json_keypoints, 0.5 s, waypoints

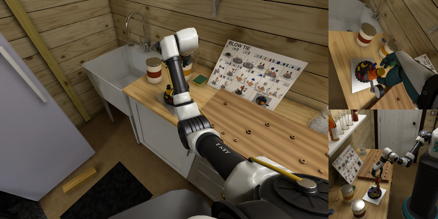R 612 -314 1138, -1 0 -100, 92 -40 0, 34, tips 15 22 125, 24 72 126, 6 72 125, -10 41 63, -22 39 57. Base. Head -21 48. Camera 66 -32 1548, 62 -24 -75, -36 -93 0
{"arm": {"points": [612.7, -313.7, 1257.8, 587.0, -303.4, 1137.9, 636.9, -325.0, 1137.7], "thumb": [15.1, 22.2, 124.7], "index": [23.9, 71.6, 125.6], "middle": [5.9, 71.6, 125.4], "ring": [-10.3, 40.5, 62.6], "little": [-21.8, 39.4, 56.7]}, "base": [0.0, 0.0, 0.000], "head": [-0.367, 0.839]}

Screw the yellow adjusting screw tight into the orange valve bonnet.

{"arm": {"points": [612.4, -314.1, 1257.2, 590.8, -330.4, 1137.2, 634.1, -297.4, 1137.2], "thumb": [15.2, 22.3, 124.7], "index": [24.0, 72.0, 125.7], "middle": [5.9, 71.5, 125.4], "ring": [-10.3, 40.5, 65.7], "little": [-21.3, 39.4, 58.9]}}
